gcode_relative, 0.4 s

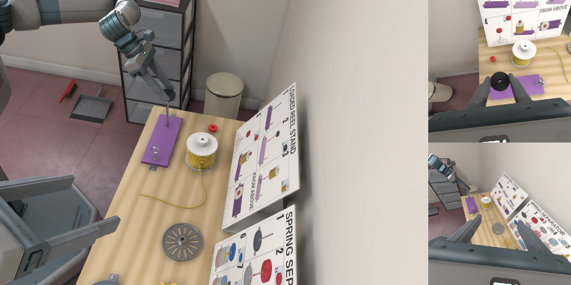R 523 -452 1222, 53 62 -57, 76 -65 0, 100. L 603 137 970, 59 -11 -80, -18 -98 0, 50. Base. Camera 667 -726 1668, 9 68 -73, 99 -2 10

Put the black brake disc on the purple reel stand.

T2 G91 G1 X-0.3 Y-0.3 Z-10.0 A0.0 B0.0 C0.0 S40.3
